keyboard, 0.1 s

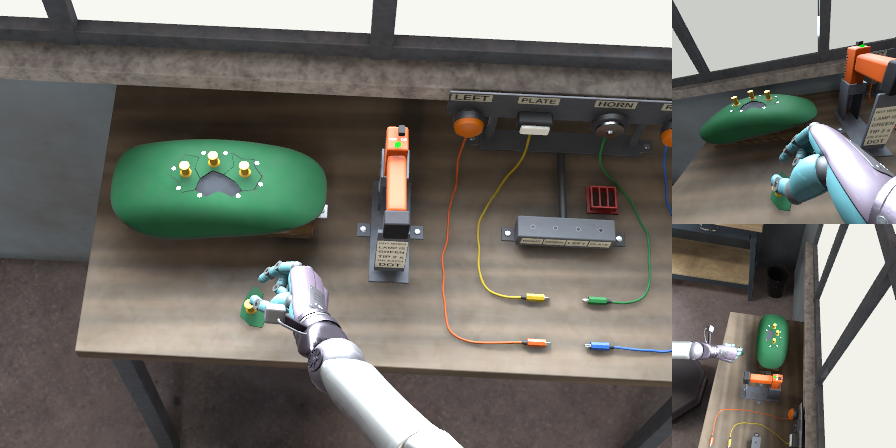R -97 1563 627, -68 69 26, 33 -2 94, 11, tips 15 28 124, 15 65 126, 7 44 74, -10 40 66, -21 39 59. Camera 1649, 1 90 43, 100 -1 0

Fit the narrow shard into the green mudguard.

> d1 f2 s2 q1
